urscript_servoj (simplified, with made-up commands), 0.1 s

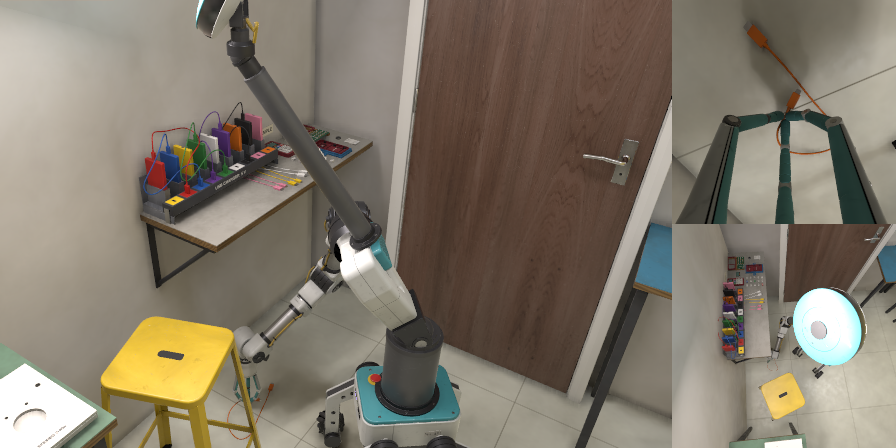R joints 34 32 -42 76 29 -58 -59, 506 -313 52, 0 0 -100, 2 100 0, 3, tips 0 -7 201, 6 6 201, -6 6 200. Torso joints 15. Base. Camera 390 1198 1737, -10 -85 -52, -99 10 4
servoj([0.6017, 0.5516, -0.7341, 1.3219, 0.4991, -1.0152, -1.0222])
rq_move(251)
set_thumb([0.000, -0.007, 0.201])
set_index([0.006, 0.006, 0.201])
set_middle([-0.006, 0.006, 0.200])
set_torso([0.015])
set_base([0.000, 0.000, 0.0000])

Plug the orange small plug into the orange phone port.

servoj([0.5916, 0.5592, -0.7312, 1.3472, 0.4943, -1.0262, -1.0121])
rq_move(255)
set_thumb([0.000, 0.001, 0.198])
set_index([-0.001, 0.000, 0.198])
set_middle([0.000, 0.000, 0.197])
set_base([0.000, 0.000, -0.0001])
